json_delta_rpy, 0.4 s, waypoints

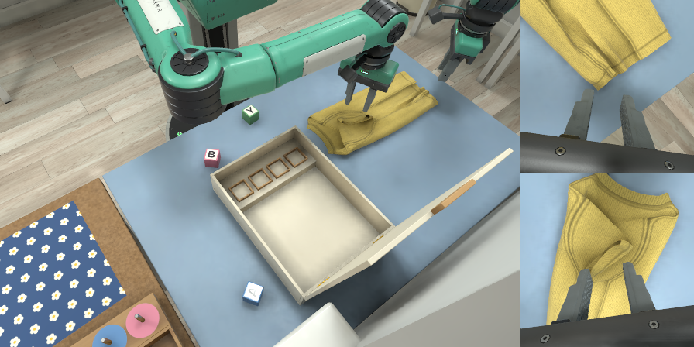R 527 58 849, 3 0 -100, -90 -43 -3, 34. L 576 292 862, -5 -3 -100, -63 78 1, 30. Camera 882 -466 1474, -43 30 -85, 56 83 1

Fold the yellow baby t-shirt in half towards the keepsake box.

{"right": {"position": {"x": 26.3, "y": -9.5, "z": -20.1}, "rotation": {"roll": 0.0, "pitch": 2.3, "yaw": 21.6}}, "left": {"position": {"x": 13.1, "y": -0.9, "z": -3.6}, "rotation": {"roll": -1.6, "pitch": 3.4, "yaw": -25.4}}}
